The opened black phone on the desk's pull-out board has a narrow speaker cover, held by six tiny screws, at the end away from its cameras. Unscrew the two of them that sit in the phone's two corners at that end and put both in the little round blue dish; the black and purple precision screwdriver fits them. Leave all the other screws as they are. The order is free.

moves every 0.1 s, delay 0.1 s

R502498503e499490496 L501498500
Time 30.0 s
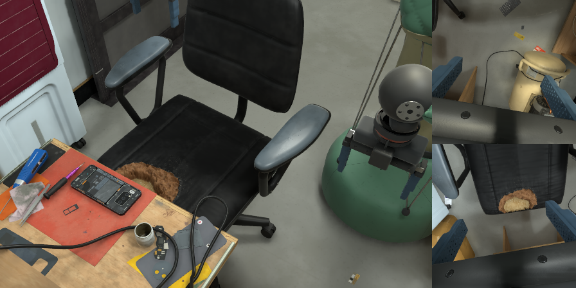C548 R461649493500600500584500445110e503588613 L572664373500600500584500446110e696623349

R502495503 L501496501
R503487503e498486496 L502489501e495493501
R503480503e498485497 L502481500e495485501
R502474503e498479496 L501474501e494480501
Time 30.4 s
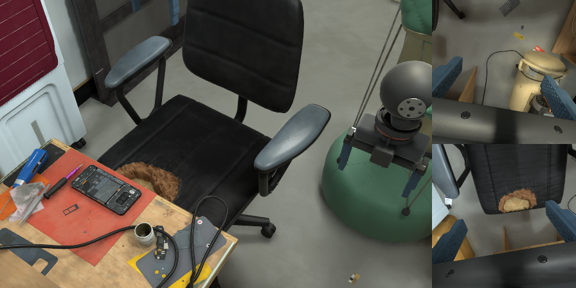C548 R461646493500600500584500446110e503584613 L572661373500600500584500446110e696621349

R503477503e498482496 L501477501e494483502
R502480503e497483496 L501480500e494484502
R502485503e497483496 L501486500e495485502
R502492503
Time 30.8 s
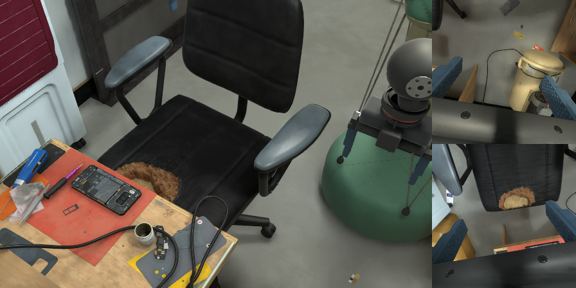C548 R461637493500600500584500446110e504576613 L572652373500600500584500446110e696613349

hold
hold
hold
hold
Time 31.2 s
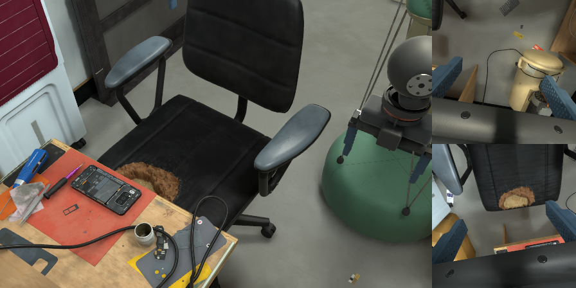C548 R461637493500600500584500446110e503573613 L572652373500600500584500446110e696610349

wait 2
R502499503
R500500504499501500500
R499501504
R498501504499501499500
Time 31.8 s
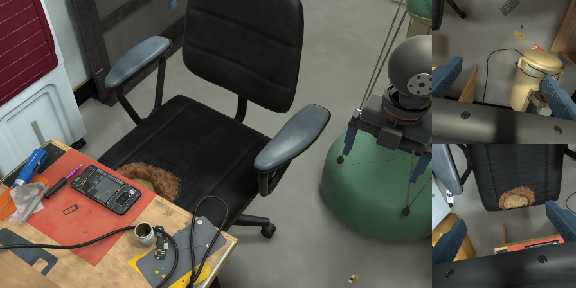C548 R460637493500600500584499445110e503573613 L572652373500600500584500446110e696610349

R498503504498501499500
R497504504498501499500
R496505505498501499500e496519497
R496507504498502498500e496526499
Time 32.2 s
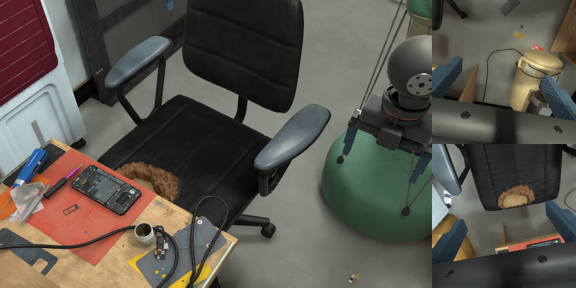C548 R458640494502600497583496444110e504575613 L572652373500600500584500446110e696610349

R495507503497502498500e496529499
R494509503497502498500e495533497
R494510502497502498500e495538498
R494512501496502497500e494542496
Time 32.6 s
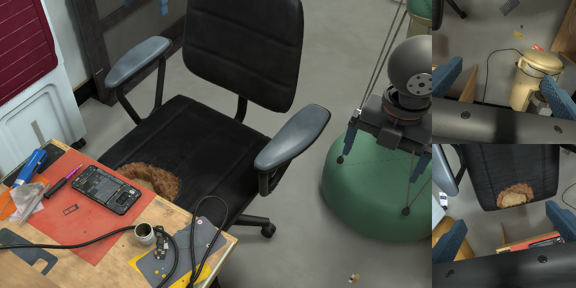C548 R454644494506600493580491441110e503580614 L572652373500600500584500446110e696610349

R493512498496502497500
R493515496496502497500
R492515495496502497500
R493515494496502497500
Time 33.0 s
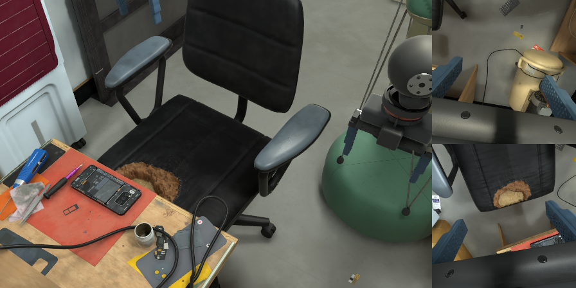C548 R451650492510599488578485440110e502587613 L572652373500600500584500446110e696610349

R494516492496502497500e494546487
R494517490496501497500e494543485
R494517487496501497500e493542481
R494518484496501497500e493541479
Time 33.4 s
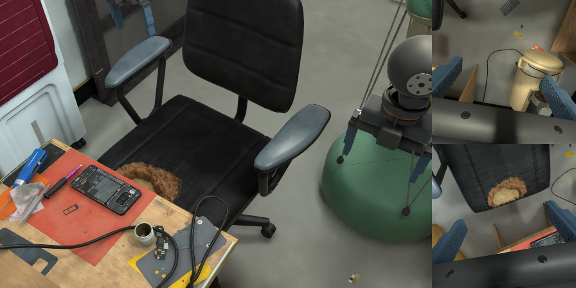C548 R447658488515597481576476439110e500602609 L572652373500600500584500446110e696610349

R495518481496501497500e493538477
R496518479496500497500e492534474
R497517476496500497500e492532472
R497516473496500497500e492532469
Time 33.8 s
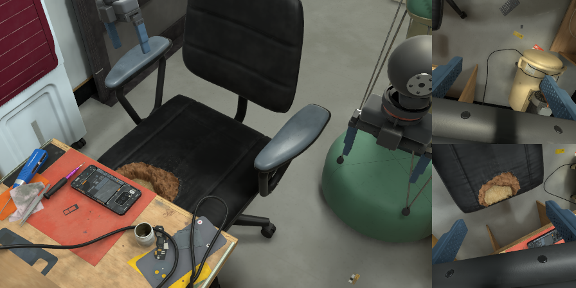C548 R445666481520595477574470440110e498610603 L572652373500600500584500446110e696610349

R498515471496499497500e492527468
R499515468496499497500e492526465
R500512466496499498500e492525463
R501511464497498499500e492521462
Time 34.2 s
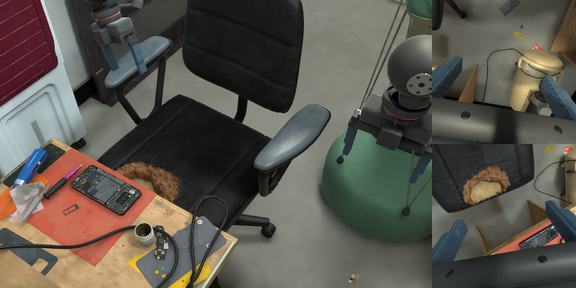C548 R443674466525592471573462443110e495621590 L572652373500600500584500446110e696610349

R501509462497498499500e491516459
R502507460497498499500e492515457
R503504459497497500500e493513457
R504502459498497500500e493509456
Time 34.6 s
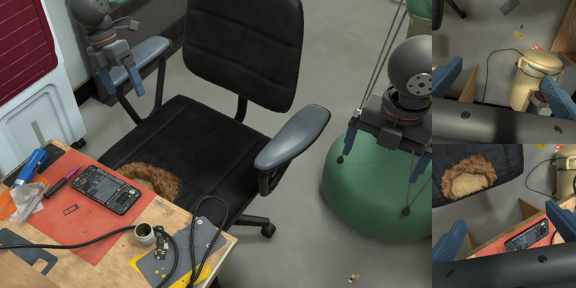C548 R443678451528591469573459446110e493624579 L572652373500600500584500446110e696610349

R504501458498497500500e493506454
R504500458498497501500e494504454
R504500459499497501500e495502453
R504500462500497501500e496499454
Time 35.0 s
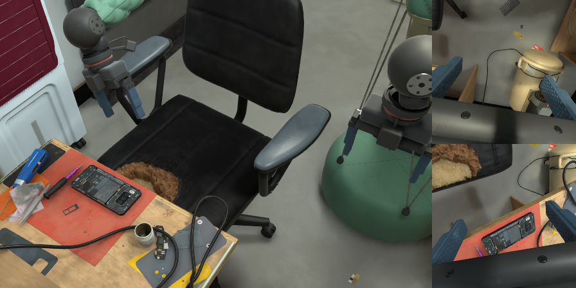C548 R445680431530590467576457452110e489625559 L572652373500600500584500446110e696610349

R504502465501497502500e496496454
R503505470502498502500e497494456
R502509474504498502500e499493457
R500511479505498503500e499491457
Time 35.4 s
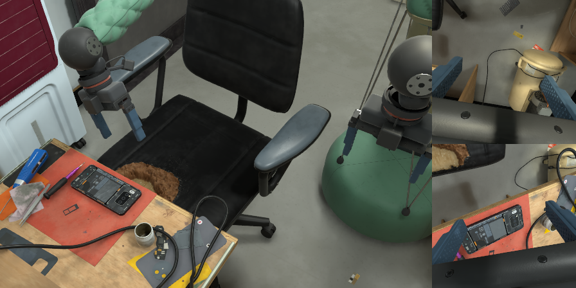C548 R446682418530591470579459454110e488622548 L572652373500600500584500446110e696610349

R497512484505499503500e500490461
R494512488506499503500e501488461
R492510491506499504500e501488461
R490506492506499505500e502487461
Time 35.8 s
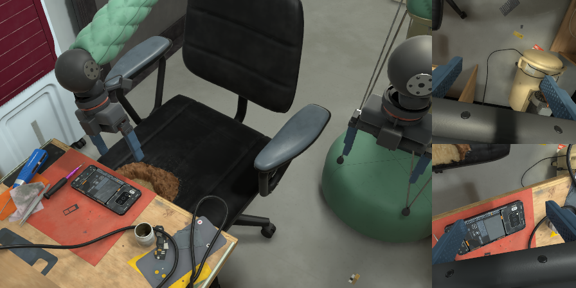C548 R444689410527594480581467452110e487615532 L572652373500600500584500446110e696610349

R488502495506500505500e503487464
R486499496506500505500e504487463
R485497497505500506500e504488465
R485494498504500506500e504488467
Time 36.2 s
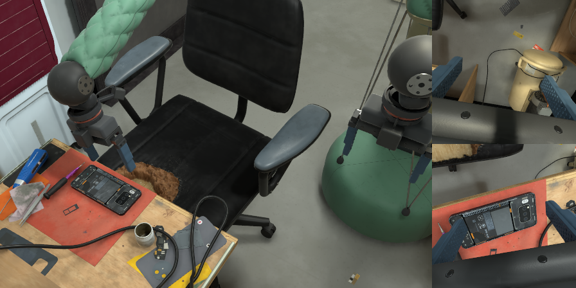C548 R438691407520597488584476451110e488607523 L572652373500600500584500446110e696610349

R484491499504501506500e505488469
R484489500504501506500e505489469
R483489501504501506500e506491470
R484488501504500505500e506493472
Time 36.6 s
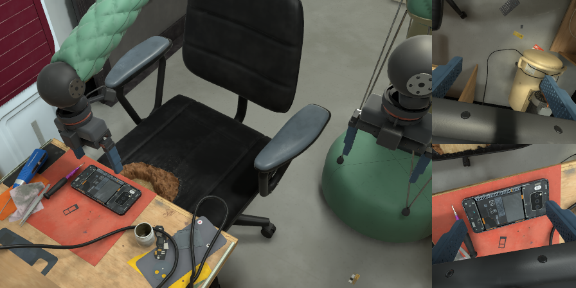C548 R431688407513599493585485449110e488601517 L572652373500600500584500446110e696610349

R485487502503500505500e507494473 Le495503501
R487486502503501505500e507496477
R488485502502501505500e506494476
R490490502502500504500e507500476
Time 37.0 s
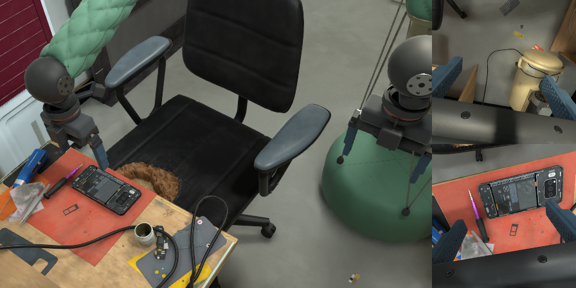C548 R424683407506600497585493448110e489595513 L572651373500600500584500446110e696609349

R491490502501500503500e505502476
R493490501501500502500
R495491502501501502500
R498493501501501502500
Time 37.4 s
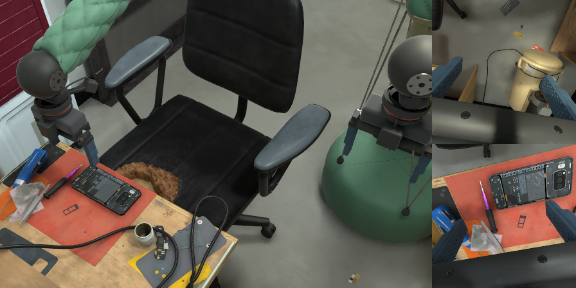C548 R419680408502600499585498447110e490591510 L572652373500600500584500446110e696610349

hold
R501497501
hold
hold
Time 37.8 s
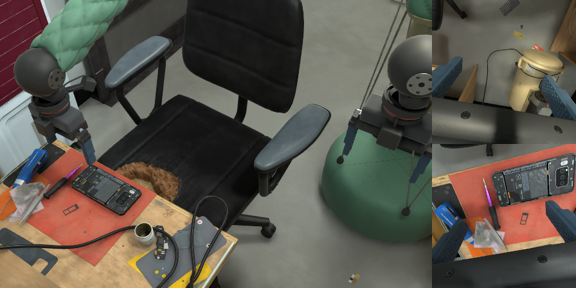C548 R418679408500600500585500447110e490590510 L572652373500600500584500446110e696610349

hold
R499501500499500501460
R495506499499500501460
R489514497498501502460
R484521495496501502460
